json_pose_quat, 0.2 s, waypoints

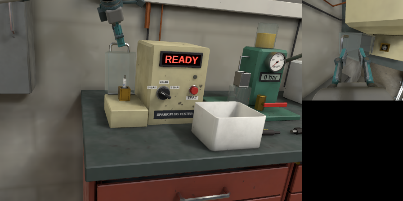R 731 -608 260, 48 -29 -83, -88 -12 -47, 33. Camera -184 -465 320, 92 -28 -29, -27 -96 8
{"arm": {"position": [0.731, -0.608, 0.260], "rotation": [0.063, -0.690, 0.661, -0.289], "gripper": 0.033}}

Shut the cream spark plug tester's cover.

{"arm": {"position": [0.752, -0.615, 0.271], "rotation": [0.146, -0.687, 0.673, -0.229], "gripper": 0.032}}
